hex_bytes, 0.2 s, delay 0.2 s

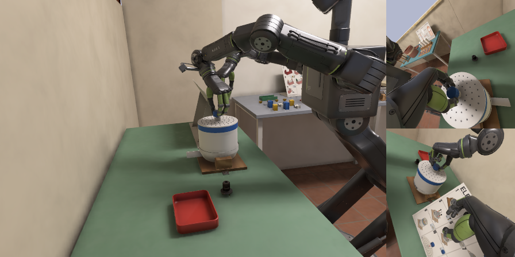R 139 226 1213, -1 100 0, -75 -1 -66, 32, tips 15 23 124, 24 70 126, 6 71 125, -10 41 66, -21 39 59. L 74 250 960, -1 100 0, -57 -1 82, 23, tips 15 -27 124, 24 -65 125, 6 -65 124, -10 -43 56, -22 -42 51. Base. Camera 457, -2 31 95, 100 7 0

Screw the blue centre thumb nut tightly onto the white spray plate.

800800800800800800A978008008008008008008008008008008008008008008007FC7FE826800800800EA6800800800800800800800800800800800800800800800800800800
